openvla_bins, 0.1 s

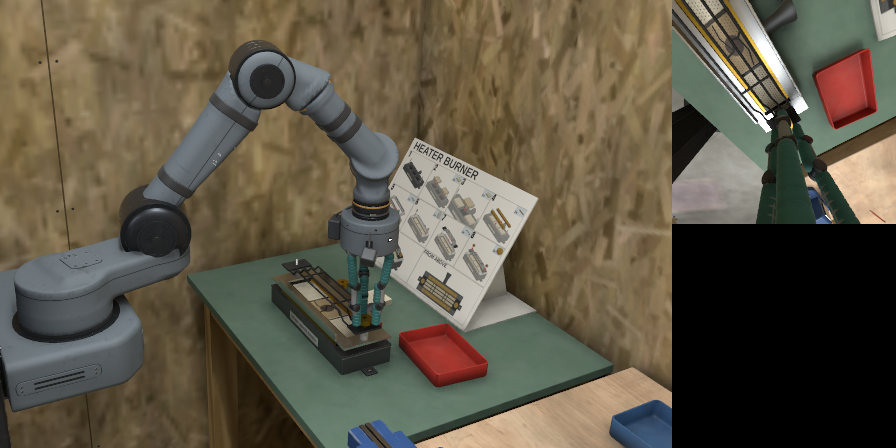R 52 163 1424, -3 91 40, 77 -24 59, 24. Base. Camera 826, 3 -92 -40

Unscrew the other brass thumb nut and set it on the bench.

128 128 128 129 90 111 31 128 128 128
